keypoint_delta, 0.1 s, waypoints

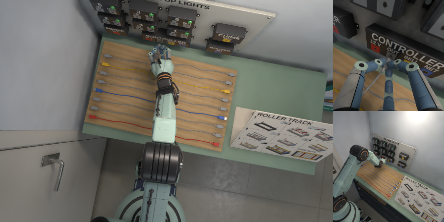R -5 1037 354, -11 41 91, 97 26 0, 7, tips 0 -15 146, 4 3 141, -12 8 146. Base. Camera 2015, 2 100 8, 100 -2 0

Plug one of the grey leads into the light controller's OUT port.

R501497502506504499493500499t500509496i500500500m508491495 B500499500
